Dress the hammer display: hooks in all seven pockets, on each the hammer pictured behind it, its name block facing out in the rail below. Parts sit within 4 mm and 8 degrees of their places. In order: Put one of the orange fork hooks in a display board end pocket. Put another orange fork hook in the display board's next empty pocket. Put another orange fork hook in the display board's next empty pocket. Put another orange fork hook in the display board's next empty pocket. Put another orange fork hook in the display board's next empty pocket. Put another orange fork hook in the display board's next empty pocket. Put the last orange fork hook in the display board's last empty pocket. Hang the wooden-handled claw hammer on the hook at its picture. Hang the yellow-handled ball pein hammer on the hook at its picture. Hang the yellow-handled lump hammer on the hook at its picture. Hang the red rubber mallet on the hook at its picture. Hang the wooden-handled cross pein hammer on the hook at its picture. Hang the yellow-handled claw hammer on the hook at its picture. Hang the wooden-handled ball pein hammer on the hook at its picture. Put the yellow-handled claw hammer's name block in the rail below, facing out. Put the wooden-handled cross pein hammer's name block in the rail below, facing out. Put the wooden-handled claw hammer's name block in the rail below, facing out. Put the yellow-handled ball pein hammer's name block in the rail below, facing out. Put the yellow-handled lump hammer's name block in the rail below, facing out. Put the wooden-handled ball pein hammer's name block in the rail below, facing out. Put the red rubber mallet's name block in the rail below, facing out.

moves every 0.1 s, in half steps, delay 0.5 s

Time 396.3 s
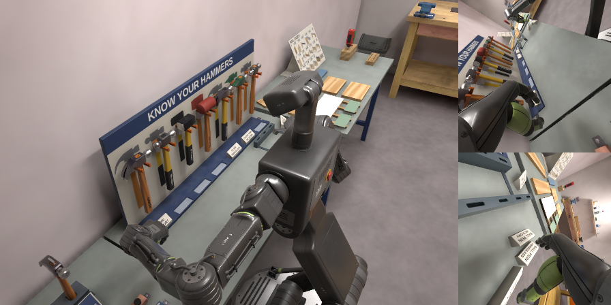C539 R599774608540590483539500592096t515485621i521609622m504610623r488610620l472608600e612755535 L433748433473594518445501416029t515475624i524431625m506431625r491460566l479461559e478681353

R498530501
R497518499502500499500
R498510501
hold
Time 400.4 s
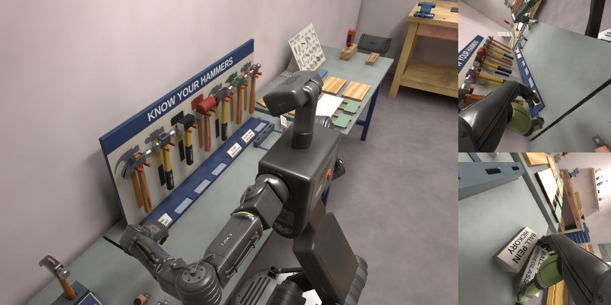C539 R609793618532592478555501584096t515487623i521598625m504598625r487598621l472590609e608757537 L433748433473594518445501416029t515475624i524431625m506431625r491460566l479461559e478681353

R469450489501486502500
R441468477501474502500
R412488465501462502500
R392500457499452503500
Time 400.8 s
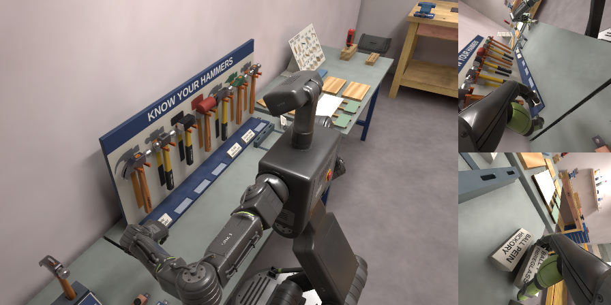C539 R609786618532592478554501584096t516488623i521598625m504598625r487598621l472590609e609756539 L433748433473594518445501416029t515475624i524431625m506431625r491460566l479461559e478681353

R381506449499446503500e500508470
R378508446499444503500e503504476
R377510442500442504500e501504479
R379510441500442504500e499504485
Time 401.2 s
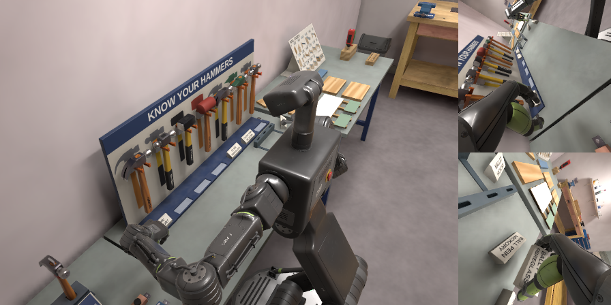C539 R600776614535592484542500591096t516488623i521598625m504598625r487597622l472590609e610756536 L433748433473594518445500416029t515475624i524431625m506431625r491460566l479461559e478682353

R383510439499440503500
R382508437497440504500
R382508437497440504500
R384506436499438503500t498535505i499480501r501497500
